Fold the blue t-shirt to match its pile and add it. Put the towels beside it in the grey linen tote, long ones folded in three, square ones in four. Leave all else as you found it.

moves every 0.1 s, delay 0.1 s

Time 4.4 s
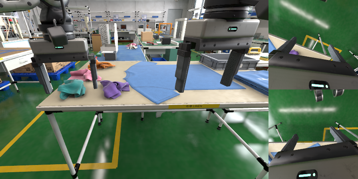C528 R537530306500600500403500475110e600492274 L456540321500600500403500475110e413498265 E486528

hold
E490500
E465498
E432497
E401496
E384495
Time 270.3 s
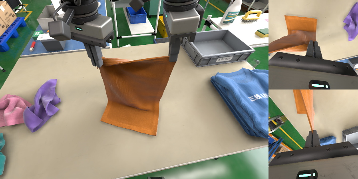C553 R525555317514599500500500600002e578479283 L472561317500600500408500538004e405510290 E500553

R498520522 L497517522
R498520521 L497518521
R498521522 L497518521e505506504
R497521522 L497517521e505506504
R497521522 L497517521e505508504
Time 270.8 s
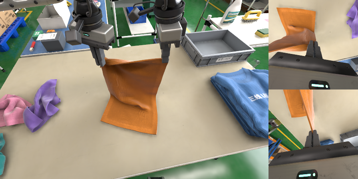C553 R523566328514599500500500600002e573487291 L470570328500600500408500538004e407515293 E500553

R497520521501499502500 L497517521502501500500e505508504
R498520521503499504500 L497517522503501500500
R498520521504499504500 L497517521504500500500
R498521522504500505500 L497518521504500500500
R497521522504500505500 L497517521504500500500
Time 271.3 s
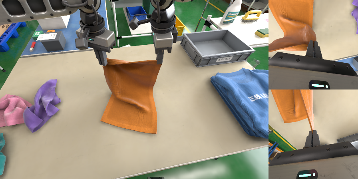C553 R522577339508600504499496600002e570495296 L468580339500600504408499539004e410520295 E500553

R497520522504500505500 L497517521503500501500
R497520522504500505500 L497517521504500501500
R498519520503499504500 L497517520504500500500
R499512512502499503500 L498510513
hold
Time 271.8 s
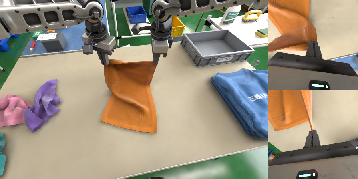C553 R521587349500600509499491600002e570504299 L467588349500600509408497538004e413524296 E500553

R500499500501500500500
hold
hold
hold
hold
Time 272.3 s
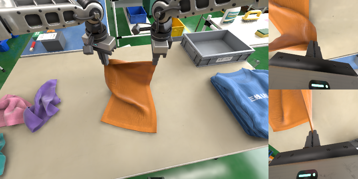C553 R520587349500600510499490600002e570504299 L467588349500600510408497538004e413524296 E500553

hold
hold
hold
hold
R505496496500504500500 L506495504
R511491492500507500500e514495495 L512491507
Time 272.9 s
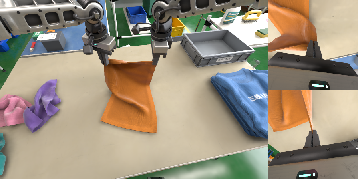C553 R521587349500600510500490600002e570503299 L467588349500600510408497538004e414524297 E500553

R514489490500508500500e517493493 L516488508
R514489489500508500500e515491492 L516488509
R512489489500508499500e512489492 L515488509
R512491491500507499500 L515490509
R511500500500505500500 L512499512
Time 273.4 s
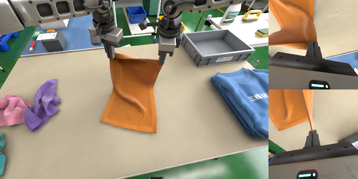C553 R527581344502600510514490598002e578498295 L475581354500600509408497538004e423521300 E500553

R508510509500502500500 L508509514
R506515514 L505515516
R506515515 L505515516
R506515514 L506514516
R506514513 L505513515
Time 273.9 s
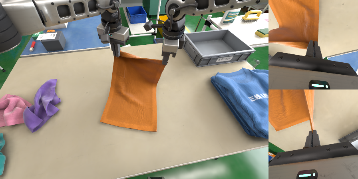C553 R531586349502600509517490598002e577504297 L480586361501600509408497538004e433525302 E500553

R504509509 L503509509
hold
hold
L499500500
hold
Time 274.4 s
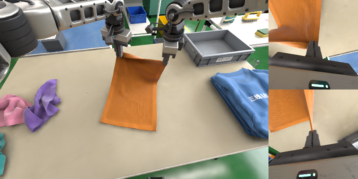C553 R532589352502600510517490598002e577506298 L481589365500600510408497538004e437527303 E500553

hold
hold
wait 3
R497506504503499499500 L495505501499503501500
R493512509505498499500e497513504 L490511502497506501500
R490516511507497499500 L487515502497507501500
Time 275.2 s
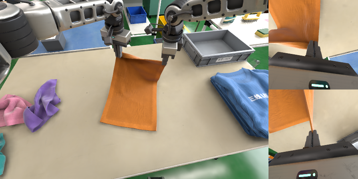C553 R531591354502599513515487598002e576508299 L479592365500600508409497542004e437528303 E500553

R491515510507498499500 L488513501497506501500
R493512500508499499500e500505501 L491510493498504501500
R496509489509500499500e509502498 L495509484
R498508483510500499500e511497496 L497508481
R498507483509500498500e509500497 L497507480
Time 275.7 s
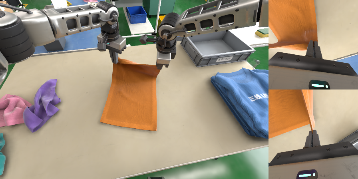C553 R528598352504596528513472595002e577511299 L475597360500600505412497548004e431531302 E500553

R498508483509500498500e508504498 L497508481
R498509483509500499500e506506499 L497508481
R498511484509500499500e507509499 L498510482
R498513485509500499500e506514500 L498513484
R498515485509500498500e501515502 L498515486
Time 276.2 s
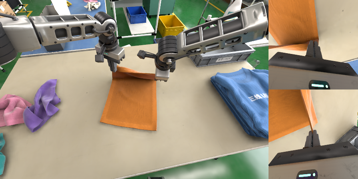C553 R527603343506590543512456589002e581515298 L474602350500600505412497547004e422532300 E500553

R498515485509500498500 L498515485
R498514485509500499500 L497514485
R498514486509500499500 L497515486
R498516488508500499500 L498517488
R498517490506500499500 L498519490
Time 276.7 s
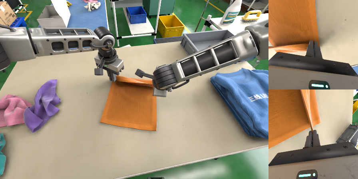C553 R525611336508582557511443581002e579523300 L473611343500600505412498547004e418536298 E500553

R499518492505500499500 L499520492
R499518492506500499500 L499520492
R499518491506500499500 L499520492
R499516492505500499500 L499518492
R500510495 L499512495
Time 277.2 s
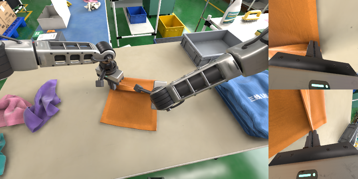C553 R525620331509576564510435575002e576533300 L472621339500600505412498547004e418541297 E500553

R500504498501500500500
L500500499
hold
L500500499
R500500499 L498501497
